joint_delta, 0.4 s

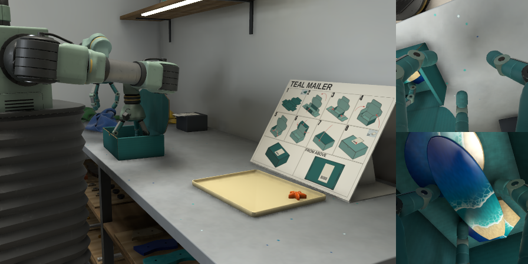R joints 82 3 -91 85 -132 107 126, 477 67 27, 0 0 -100, -21 98 0, 73, tips 0 -40 146, 46 26 146, -34 21 146. L joints 87 53 -74 104 -135 129 91, 484 299 149, 0 0 -100, 6 100 0, 71, tips 0 44 147, 38 -22 147, -37 -22 147. Torso joints 365. Base. Camera -320 -1166 330, 66 73 -18, 74 -67 0

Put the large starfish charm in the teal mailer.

R561510523525536546490498t500499500i492496500m499499501 L500500500501500500500501t500500500i501499500m500500500 B500500500
